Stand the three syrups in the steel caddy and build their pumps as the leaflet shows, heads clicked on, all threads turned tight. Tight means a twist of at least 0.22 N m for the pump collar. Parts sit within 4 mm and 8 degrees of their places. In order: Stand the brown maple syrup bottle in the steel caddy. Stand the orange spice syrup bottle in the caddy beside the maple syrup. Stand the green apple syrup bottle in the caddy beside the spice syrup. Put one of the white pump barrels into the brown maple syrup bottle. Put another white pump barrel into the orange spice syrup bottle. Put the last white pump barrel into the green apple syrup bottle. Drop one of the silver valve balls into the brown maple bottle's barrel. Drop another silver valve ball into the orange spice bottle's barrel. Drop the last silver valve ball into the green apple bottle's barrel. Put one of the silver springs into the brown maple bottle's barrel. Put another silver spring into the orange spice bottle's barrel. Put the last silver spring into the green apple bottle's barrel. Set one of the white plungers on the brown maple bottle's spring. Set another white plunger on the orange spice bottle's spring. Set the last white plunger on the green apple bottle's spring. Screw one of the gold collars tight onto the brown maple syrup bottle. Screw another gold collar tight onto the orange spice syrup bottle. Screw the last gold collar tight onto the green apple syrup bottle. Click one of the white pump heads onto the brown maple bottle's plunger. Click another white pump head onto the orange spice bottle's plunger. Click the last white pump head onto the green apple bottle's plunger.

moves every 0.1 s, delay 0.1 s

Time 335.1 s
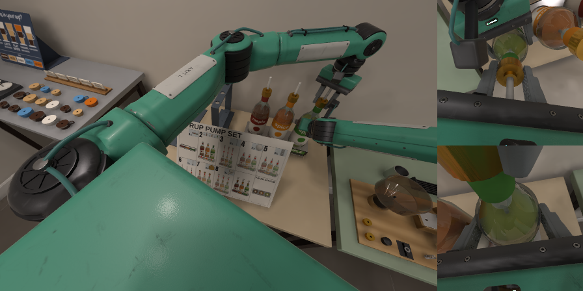C555 R600631372526563573595500467082e627545264 L598604370499600500450499587036e507550352 E535554

hold
hold
L500500500500500499510
L500500500500500499509
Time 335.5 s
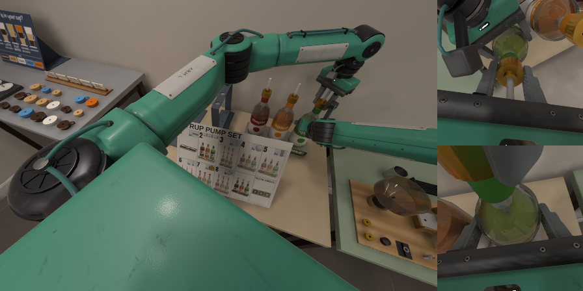C555 R600631372526563573595500467082e627545264 L598604370499600500454499589044e508550352 E535554

hold
hold
L498498498499487499500
L498498498499464499500
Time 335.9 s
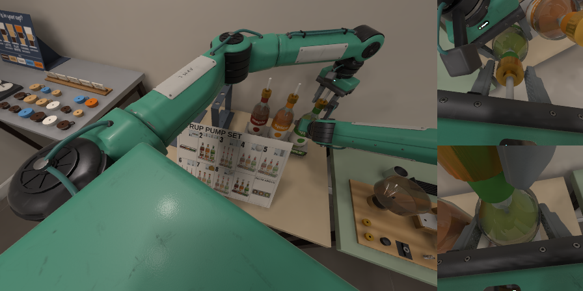C555 R600631372526563573595500467082e627545264 L598604370500600500447500585045e507551352 E535554

L499499499500448500500e502500498
L499499499500443501500
L499499499499443501500e504498496
L499499499499443500500
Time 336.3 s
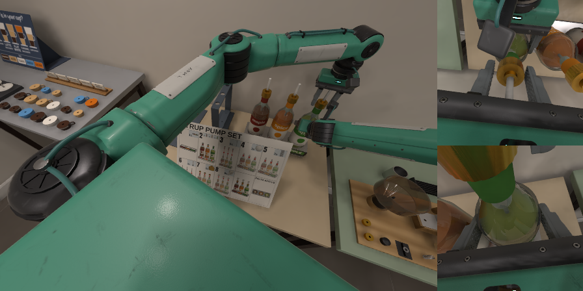C555 R600630372525563573595500467082e627545264 L598603370500600500402500519045e507549352 E535554

L499498499500443500500
L499498499500442500500
L498500499499444501500e504501498
L498500499499443501500
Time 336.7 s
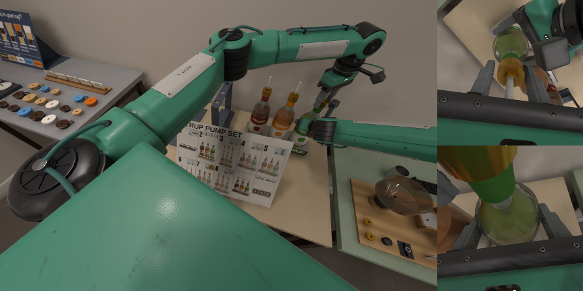C556 R600630372525563573595500467082e627545264 L598603370500600500422500437045e507549352 E535554

L499499499500443500500e504499498
L499499499500444500500
L499498500499443500500e504500498
L499499499499442500500
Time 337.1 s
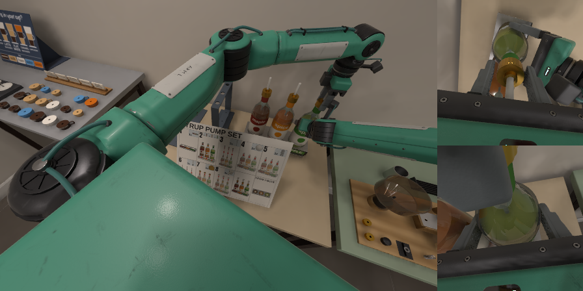C555 R600631372526563573595500467082e627545264 L598604370500600500497500400045e507549352 E535554

L499499499500443500500e504500498
L499500499500443501500
L499499499499443500500e505498497
L499499499499443500500
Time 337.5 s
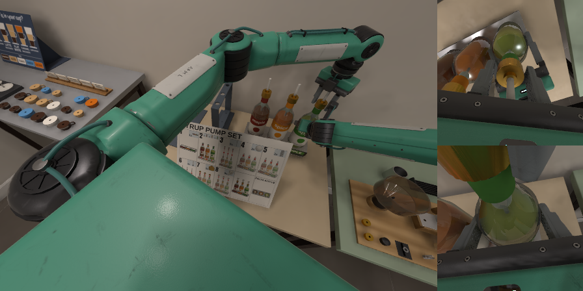C555 R600630372525563573595500467082e627545264 L598604370500600500575500434045e507548352 E535554

L498497499499444500500
L499498499500443500500
L499499499500442500500e503499498
L499499499499443500500
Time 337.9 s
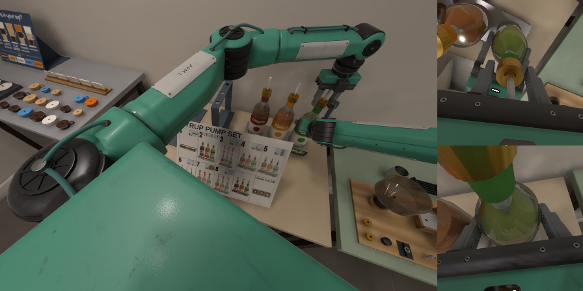C555 R600630372525563573595500467082e627545264 L598603370500600500599500514045e507547352 E535554

L498499499499456500500
L498500499500479500500
hold
hold
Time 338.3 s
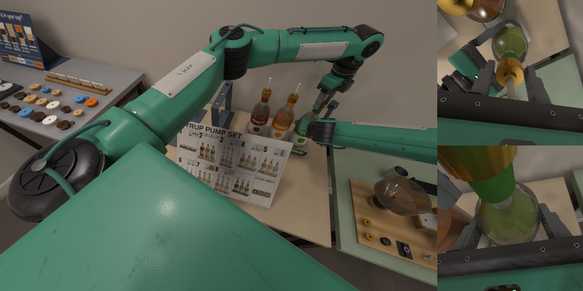C555 R600630372525563573595500467082e627545264 L598603370500600500585500552045e507547352 E535554

L499498499500501500460
L499499499500500500460
L499499499500500500460
hold
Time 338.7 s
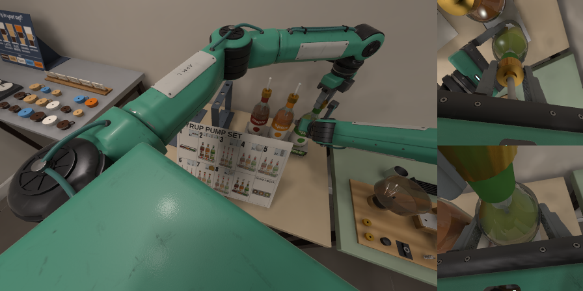C555 R600630372526563573595500467082e627545264 L598603370500600500586500552037e507547352 E535554

L499499499500504500500
L499500499500524500500e504499497
L499500499500546500500
L499500499501555500500
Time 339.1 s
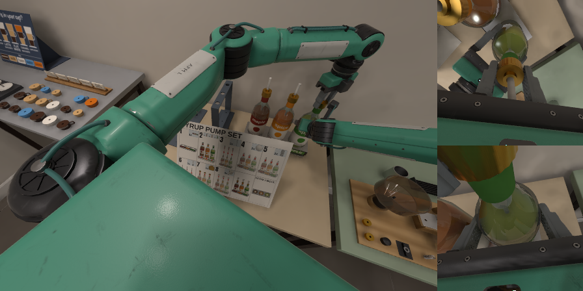C555 R600630372526563574595500467082e627545264 L598603370500600500598500518037e507547352 E535554

L499500499501557499500
L499501499501558499500e503503499
L500501499501556499500
L499501499501557499500
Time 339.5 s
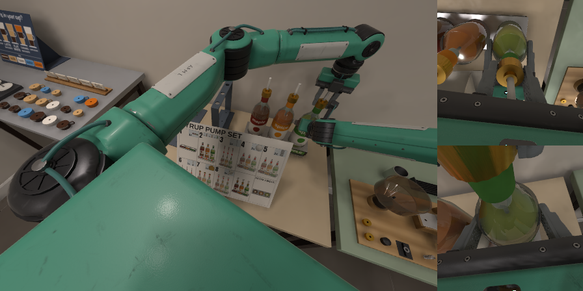C555 R600631372526563574595500467082e627545264 L598604370499600500577500437037e507548352 E535554

L499500499500557499500e503504499
L499500500500557499500
L499500499500557499500
L499500499500557499500e503502498
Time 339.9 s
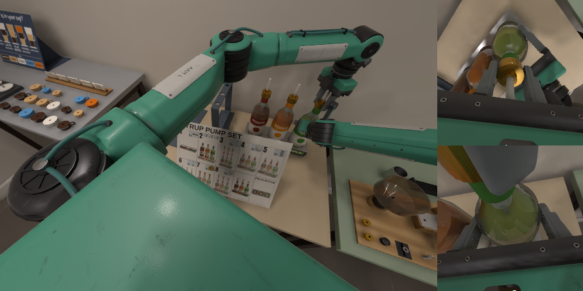C555 R600631372526563574595500467082e627546264 L598604370499600500502500400037e507550352 E535554

L499500500500557499500
L499500500500556499500
L499500500501556499500e502503499
L499500500501557499500
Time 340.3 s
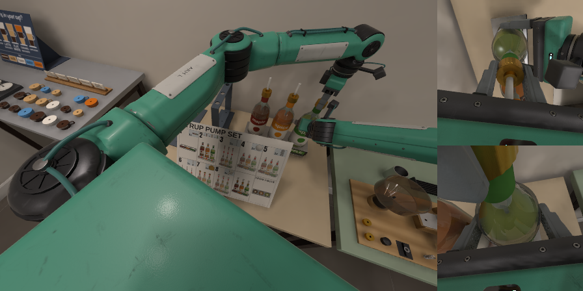C555 R600630372526563573595500467082e627545264 L598604370499600500425499434037e507549352 E535554

L499500500501556499500
L499500500501557499500e501503499
L499500500500557498500
L500500500500558498500e501502499
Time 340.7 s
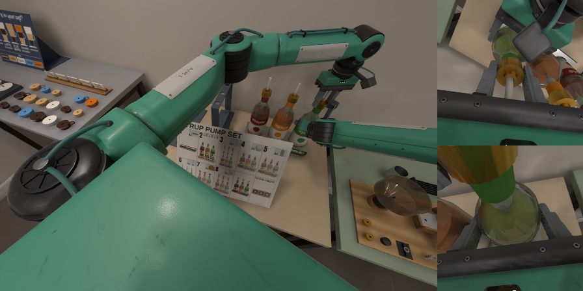C555 R600630372526563573595500467082e627545264 L598604370499600500401499514037e507550352 E535554

L500500500501557499500
L499500498501557499500
L499500498501554499500e501501499
R499499500 L499500499500534499500
